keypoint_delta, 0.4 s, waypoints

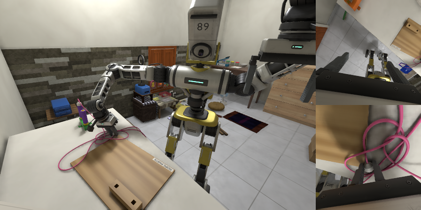R -244 506 663, 29 94 18, -92 22 33, 25. L 294 117 331, 0 100 0, -90 0 43, 110. Base. Camera 526, 1 43 90, 100 -2 0

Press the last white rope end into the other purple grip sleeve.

R502364546428516423473502407 B500500500
